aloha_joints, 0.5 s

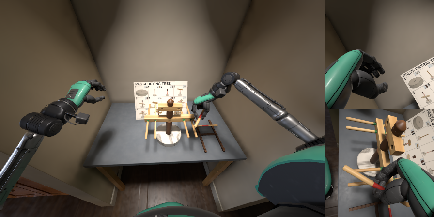R joints 24 60 -15 104 81 -85 -19, 421 -309 267, -26 -4 -96, 69 69 -22, 7, tips 15 36 124, 24 57 126, 6 58 125, -10 43 56, -22 41 51. L joints 14 37 -14 122 29 -32 20, 547 134 402, 68 -39 -63, -61 19 -77, 20, tips 15 -30 125, 21 -64 125, 4 -64 125, -12 -65 122, -28 -67 109. Torso joints 366. Base. Head -15 40. Camera 93 -21 672, 72 -19 -67, -25 -97 1
[0.248, 0.639, -0.246, 2.131, 0.507, -0.550, 0.343, 0.20, 0.015, -0.030, 0.125, 0.021, -0.064, 0.125, 0.004, -0.064, 0.125, -0.012, -0.065, 0.122, -0.028, -0.067, 0.109, 0.416, 1.053, -0.268, 1.820, 1.422, -1.492, -0.325, 0.07, 0.015, 0.036, 0.124, 0.024, 0.057, 0.126, 0.006, 0.058, 0.125, -0.010, 0.043, 0.056, -0.022, 0.041, 0.051, 0.366, 0.000, 0.000, 0.000, -0.256, 0.706]

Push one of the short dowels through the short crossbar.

[0.248, 0.639, -0.246, 2.131, 0.507, -0.550, 0.343, 0.21, 0.015, -0.029, 0.125, 0.021, -0.065, 0.126, 0.004, -0.064, 0.125, -0.012, -0.065, 0.122, -0.027, -0.068, 0.109, 0.306, 1.039, -0.226, 2.092, 1.525, -1.443, -0.455, 0.00, 0.017, 0.047, 0.120, 0.022, 0.051, 0.123, 0.006, 0.053, 0.123, -0.010, 0.043, 0.056, -0.021, 0.041, 0.051, 0.366, 0.000, 0.000, 0.000, -0.256, 0.705]
